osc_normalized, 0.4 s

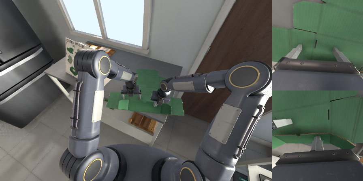R 452 -66 48, 2 18 -98, -1 -98 -18, 0. L 509 110 15, 1 0 -100, 14 -99 0, 110. Base. Head 8 52. Camera 45 10 706, 61 9 -79, 14 -99 0

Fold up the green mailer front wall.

[0.003, -0.002, -0.028, 0.000, 0.000, 0.000, 1.00, 0.000, 0.000, 0.000, 0.000, 0.000, 0.000, -1.00, 0.000, 0.000, 0.000, 0.000, 0.000]
